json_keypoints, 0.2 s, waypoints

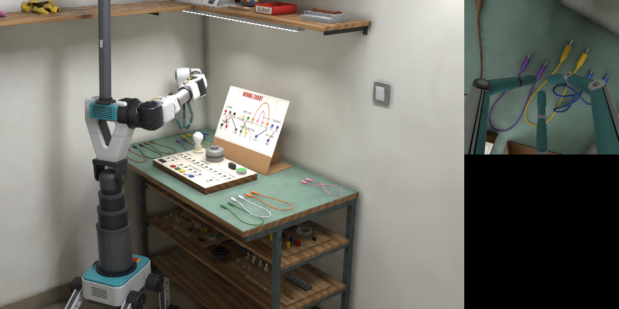R 720 -11 906, 0 0 -100, 81 -58 0, 22, tips 0 -17 200, 15 9 200, -16 9 200. Base. Camera -2213 -1567 1935, 86 37 -34, 40 -92 0
{"arm": {"points": [719.5, -10.3, 1025.6, 702.5, 1.7, 905.6, 736.6, -22.9, 905.6], "thumb": [0.0, -17.0, 199.5], "index": [14.8, 8.9, 199.8], "middle": [-15.6, 9.1, 199.8]}, "base": [0.0, 0.0, 0.000]}

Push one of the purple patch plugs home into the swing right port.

{"arm": {"points": [722.1, -11.8, 1016.2, 705.9, -0.2, 896.1, 739.8, -24.2, 896.3], "thumb": [0.0, -17.2, 199.6], "index": [14.8, 9.0, 199.9], "middle": [-15.5, 9.1, 199.9]}, "base": [0.0, -0.7, 0.000]}
